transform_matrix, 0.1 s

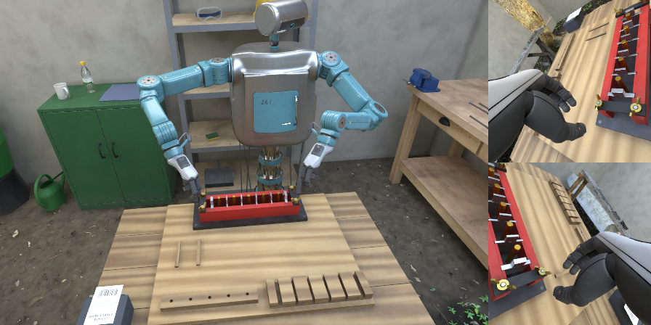R 519 -360 1024, 0 -1 -100, 83 55 0, 33, tips 15 23 124, 21 71 125, 4 71 125. L 517 64 1035, 0 0 -100, -74 67 0, 32, tips 15 -23 124, 21 -71 125, 4 -70 125. Base. Camera 1386 -223 1716, -83 5 -56, 8 100 -3
right matrix: -0.555 0.832 0.001 0.519 0.832 0.555 -0.007 -0.360 -0.007 -0.003 -1.000 1.024; gripper: 0.033; thumb: 0.015 0.023 0.124; index: 0.021 0.071 0.125; middle: 0.004 0.071 0.125
left matrix: -0.671 -0.741 0.003 0.517 -0.741 0.671 0.002 0.064 -0.003 -0.001 -1.000 1.035; gripper: 0.032; thumb: 0.015 -0.023 0.124; index: 0.021 -0.071 0.125; middle: 0.004 -0.070 0.125
base: 0.000 0.000 0.000

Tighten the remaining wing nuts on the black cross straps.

right matrix: -0.672 0.741 -0.006 0.518 0.741 0.672 -0.004 -0.382 0.001 -0.007 -1.000 1.044
left matrix: -0.703 -0.711 0.003 0.514 -0.711 0.703 0.001 0.079 -0.003 -0.001 -1.000 1.051; index: 0.021 -0.070 0.125; middle: 0.004 -0.071 0.126
